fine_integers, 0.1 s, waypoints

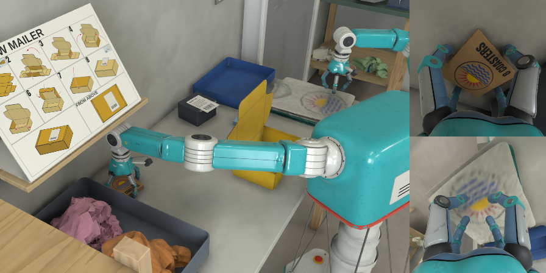R 424 -244 932, -1 1 -100, 79 62 0, 50, tips 0 -32 123, 32 0 123, 0 32 123, -32 0 123. L 482 687 814, 4 4 -100, -97 -22 -4, 109, tips 0 62 123, 61 0 123, 0 -61 123, -62 0 124. Base. Camera -625 1107 1868, 67 -45 -59, -56 -83 1
42396,-24434,93234,-13711,-28164,-20,5020,0,-3186,12332,3194,0,12322,0,3174,12321,-3163,0,12317,48228,68667,81391,-24142,19208,-8,10933,0,6168,12296,6125,0,12325,0,-6105,12349,-6176,0,12360,0,0,0

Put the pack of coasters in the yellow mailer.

42401,-24424,93226,-13800,-28045,-69,4955,0,-3133,12302,3176,0,12306,0,3238,12329,-3176,0,12310,48219,68650,81352,-23971,19312,26,9754,0,5418,12296,5684,0,12322,0,-5755,12349,-5826,0,12360,1,2,-4
